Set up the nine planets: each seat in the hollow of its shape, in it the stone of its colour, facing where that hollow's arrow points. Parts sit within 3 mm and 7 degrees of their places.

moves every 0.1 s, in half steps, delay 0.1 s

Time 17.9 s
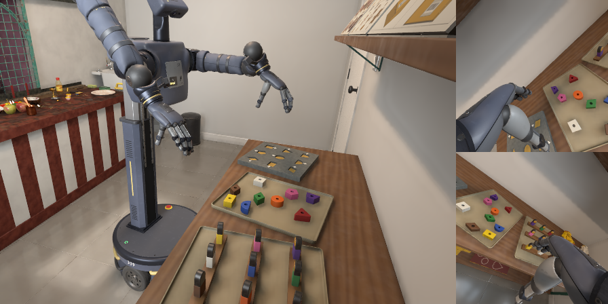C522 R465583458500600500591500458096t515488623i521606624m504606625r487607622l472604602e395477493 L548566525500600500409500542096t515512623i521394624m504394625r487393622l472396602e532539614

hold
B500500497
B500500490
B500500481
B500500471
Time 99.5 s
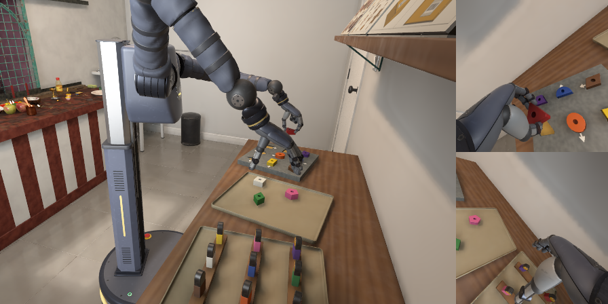C522 R537583429500600500600500506096t515488623i521606624m504606625r487607622l472604602e459477427 L587610599500600500405500531034t515479624i525430625m505430625r490457556l478458551e497556651

L505528537500526500500
L504544533500524500500
L504556524499520499500
L501564516499512499500
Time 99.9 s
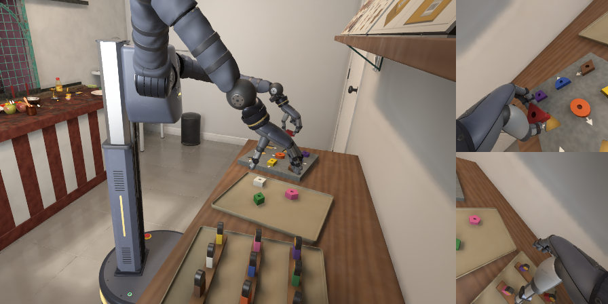C522 R537583429500600500600500506096t515488623i521606624m504606625r487607622l472604602e459477427 L588618606499600500412500548034t515479624i525430625m505430625r490457556l478458551e495560650

L501564510501506499500
L501558504
L500546500
L500530500500500500500
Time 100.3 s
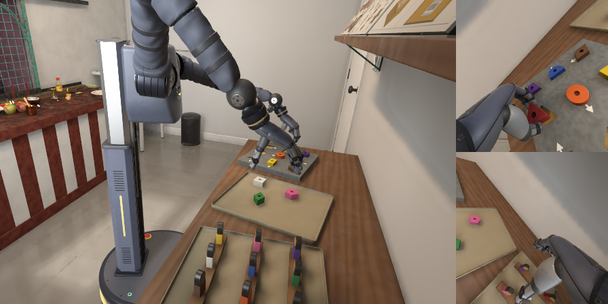C522 R537583429500600500600500506096t515488623i521606624m504606625r487607622l472604602e459477427 L588632608500600500414500552034t515479624i525430625m505430625r490457556l478458551e496566648

L500514500e503500497
hold
hold
hold
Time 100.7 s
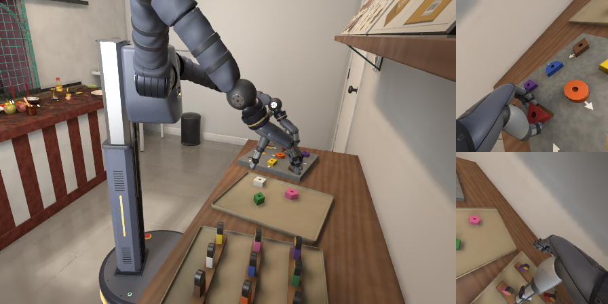C522 R537583429500600500600500506096t515488623i521606624m504606625r487607622l472604602e459477427 L588635608500600500414500552034t515479624i525430625m505430625r490457556l478458551e496566647

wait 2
L500500497
L500502494
L500504492
L500506492500498500500
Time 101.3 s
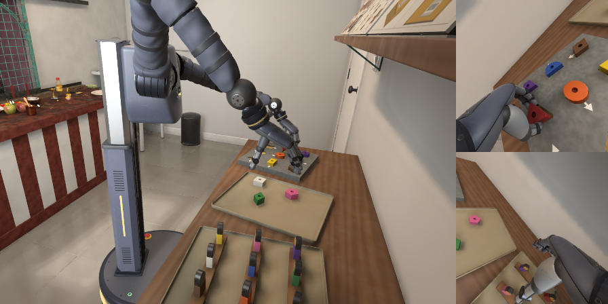C522 R537583429500600500600500506096t515488623i521606624m504606625r487607622l472604602e459477427 L588635607500600500414500552034t515479624i525430625m505430625r490457556l478458551e496567647

L500508494
L499508499
L499508501
L500508500
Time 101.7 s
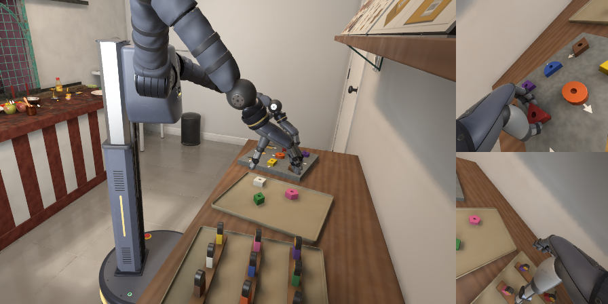C522 R537583429500600500600500506096t515488623i521606624m504606625r487607622l472604602e459477427 L588637606500600500414500551034t515479624i525430625m505430625r490457556l478458551e497567646

L500508500
L500508500
L499508499t502478494
L499508499
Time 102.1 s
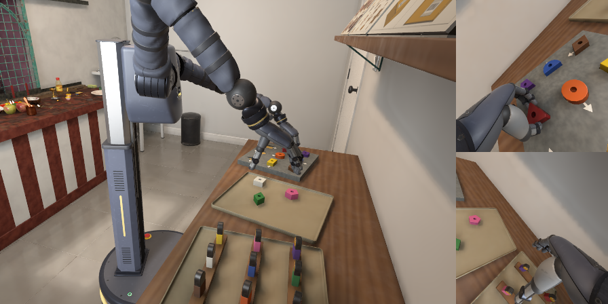C522 R537583429500600500600500506096t515488623i521606624m504606625r487607622l472604602e459477427 L588639606500600500414500551034t515479624i525430625m505430625r490457556l478458551e497568645

hold
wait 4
Lt501489498i499505499m501506498
L500498500t500501500i500501500m500501500
Lt500501500i500499500m500499500
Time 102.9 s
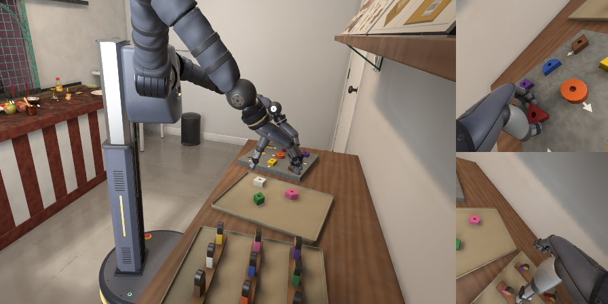C522 R537583429500600500600500506096t515488623i521606624m504606625r487607622l472604602e459477427 L589639606500600500414500551037t515481624i525429625m505430625r490457556l478458551e497569645

L500494500t500502500i500497500m500497500
L500486500t500503500i500496500m500496500
L500478500t500507500i499491500m500491500r500501502l500501501
L497470497t500512500i499486500m501485500r500504504l501503503
L493464490t500509500i499489500m501488500r500501505l501502505
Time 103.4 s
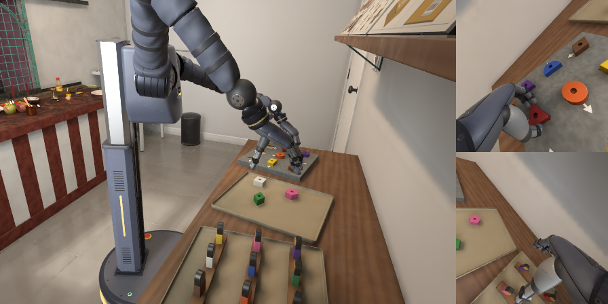C522 R537583429500600500600500506096t515488623i521606624m504606625r487607622l472604602e459477427 L588636606500600500414500551045t515484624i525424625m505425625r490457556l478459551e497567646

L485472473i499494500r500501503l500501503
L474484453m501499500r500499505l500500502
L463488433l500500502
L458488419e503494500
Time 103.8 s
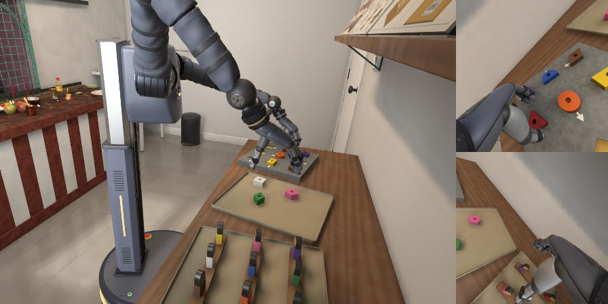C522 R537583429500600500600500506096t515488623i521606624m504606625r487607622l472604602e459477427 L584630598500600500414500551065t515493624i524413625m506413625r490459563l478461556e495565649

L454490411r500500502e506498494
L452490410l501500502e509504489
L451492409r500501501
L451492409r500501501
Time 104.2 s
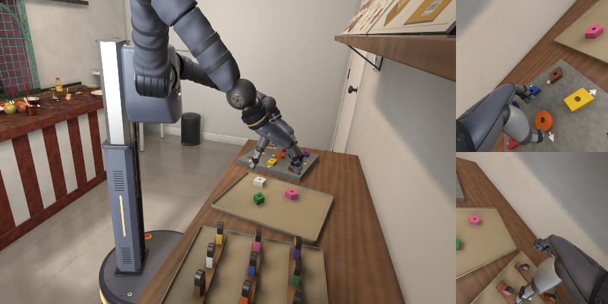C522 R537583429500600500600500506096t515488623i521606624m504606625r487607622l472604602e459477427 L574628579500600500414500551065t515493624i524413625m506413625r490459565l479461558e497566646

L452496410l500500501
L452498410
L451502409
L451506409e524522452
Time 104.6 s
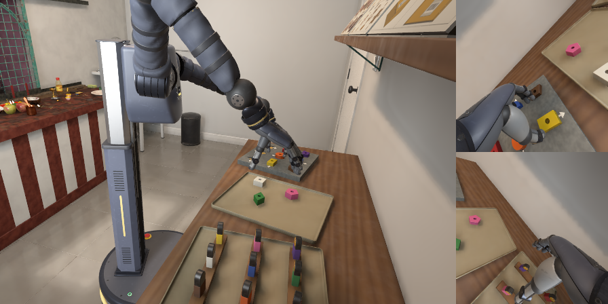C522 R537583429500600500600500506096t515488623i521606624m504606625r487607622l472604602e459477427 L563627559500600500414500551065t515493624i524413625m506413625r490460566l479461559e501571639

L452512410
L454518411
L454520411
L454520414500498500500
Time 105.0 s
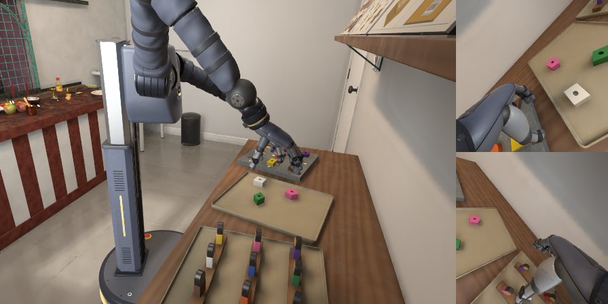C522 R537583429500600500600500506096t515488623i521606624m504606625r487607622l472604602e459477427 L553630539500600500414500551065t515493624i524413625m506413625r490460566l479461559e505578626

L456516423e513524438
L465508434
L477504456
L485506476
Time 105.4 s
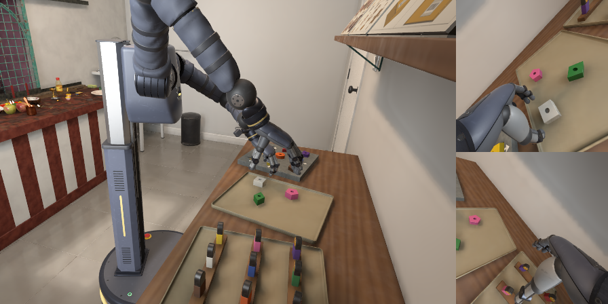C522 R537583429500600500600500506096t515488623i521606624m504606625r487607622l472604602e459477427 L545633524500600500413500550065t515493624i524413625m506413625r490460566l479461559e507581616

L493504490
L500504497
hold
L500500500
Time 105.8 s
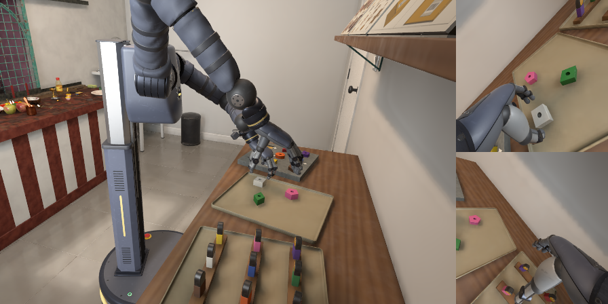C522 R537583429500600500600500506096t515488623i521606624m504606625r487607622l472604602e459477427 L543634520500600500413500550065t515493624i524413625m506413625r490460566l479461559e507583613

hold
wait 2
L500508500t500494500i500505500m500505500
L500514500
L499520501i500505500m500505500
